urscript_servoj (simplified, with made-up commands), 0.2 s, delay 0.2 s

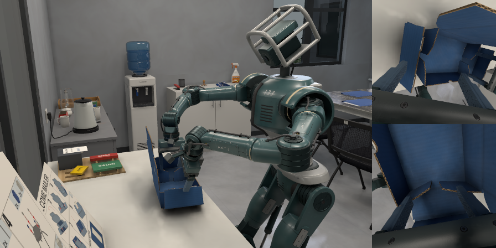R joints 85 29 -97 92 86 -80 -28, 478 -105 80, 1 1 -100, 100 3 1, 83. L joints 77 54 -81 104 99 -61 48, 478 143 141, 12 -53 -84, 2 -84 53, 97. Torso joints 406. Base. Camera 696 1235 635, -20 -94 -26, -98 21 -2
right: servoj([1.4873, 0.5126, -1.6914, 1.6112, 1.4926, -1.4006, -0.4965])
right: rq_move(63)
left: servoj([1.3397, 0.9402, -1.4204, 1.8117, 1.7216, -1.0658, 0.8388])
left: rq_move(30)
set_torso([0.406])
set_base([0.000, 0.000, 0.0000])

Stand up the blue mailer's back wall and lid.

right: servoj([1.4688, 0.5080, -1.7041, 1.5951, 1.4847, -1.3883, -0.5018])
right: rq_move(59)
left: servoj([1.1448, 1.0381, -1.3451, 1.6586, 1.9938, -0.9003, 0.4164])
set_torso([0.403])
set_base([0.000, 0.000, -0.0003])
